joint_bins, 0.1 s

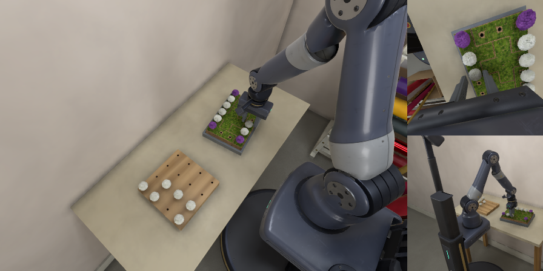R joints 24 40 108 0 31 58, 394 -149 87, 1 -1 -100, 99 13 1, 37. Torso joints 540. Base. Camera 228 332 770, 33 -40 -86, -78 -63 -1

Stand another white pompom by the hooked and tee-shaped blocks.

125 124 129 128 131 131 95 128 128 128 128
